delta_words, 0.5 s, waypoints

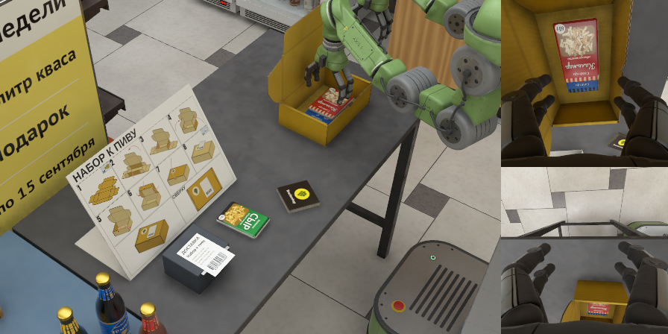R 378 1168 1827, -7 100 5, 80 8 -59, 101, tips 18 -59 147, 18 59 147, -18 58 147, -18 -58 147. L 231 1187 1542, -1 100 1, 71 1 -70, 100, tips 18 58 147, 18 -58 147, -18 -57 147, -18 58 147. Base. Camera 1298, 0 70 71, 100 0 0

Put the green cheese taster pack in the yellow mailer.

R left 1 near 1 tipaway 0 close 1t500500500i500500500m500501500r500499500 L left 81 up 8 near 168 tipnear 1 cw 29 open 1i500499500m500500500r500500500 B500500500
